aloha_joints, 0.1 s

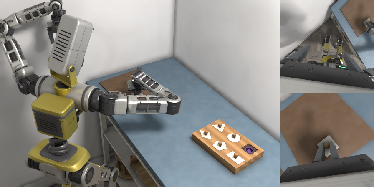R joints 73 61 -78 121 -116 64 33, 465 -179 33, 46 26 -85, 50 -87 0, 17. L joints 162 37 -112 98 -32 107 -121, 282 160 378, 0 0 -100, 0 -100 0, 110. Torso joints 296. Base. Camera -1077 -863 1214, 75 32 -58, 39 -92 -1
[2.827, 0.646, -1.956, 1.715, -0.554, 1.875, -2.109, 1.00, 1.270, 1.057, -1.362, 2.115, -2.021, 1.124, 0.581, 0.15, 0.296, 0.000, 0.000, 0.000]

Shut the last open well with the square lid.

[2.827, 0.646, -1.956, 1.715, -0.554, 1.875, -2.109, 1.00, 1.270, 1.057, -1.362, 2.116, -2.021, 1.124, 0.581, 0.11, 0.296, 0.000, 0.000, 0.000]
